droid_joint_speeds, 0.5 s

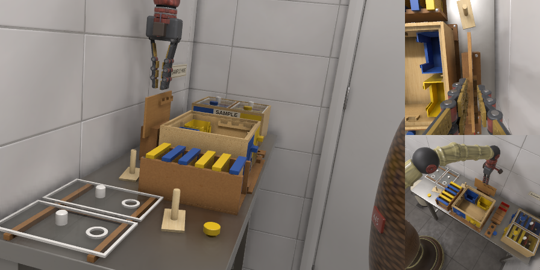R joints 31 60 0 54 0 66 -115, 727 -416 218, 0 0 -100, 99 -11 0, 16. Torso joints 385. Base. Camera 444 682 349, 13 -96 -24, -98 -15 11

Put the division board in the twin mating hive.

[0.00, 0.01, 0.03, 0.02, 0.00, -0.06, 0.00, 0.88, 0.000, 0.000, 0.000, 0.000]
